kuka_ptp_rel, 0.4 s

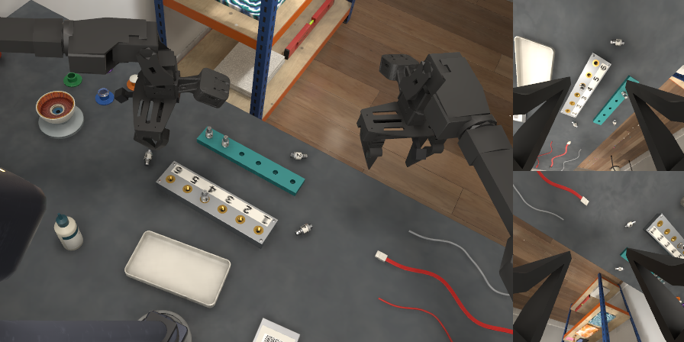R joints 37 9 82 3 90 3, 375 -220 211, -4 4 -100, -55 83 6, 66. L joints 57 6 92 -2 82 -12, 279 149 179, 4 1 -100, 93 36 4, 66. Camera -163 -172 882, 52 17 -84, 41 -91 8

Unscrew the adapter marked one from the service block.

R: PTP_REL {A1 -0.77, A2 -0.36, A3 0.57, A4 0.00, A5 -0.01, A6 -2.44}
L: PTP_REL {A1 2.42, A2 5.18, A3 3.30, A4 0.66, A5 -8.35, A6 -24.22}
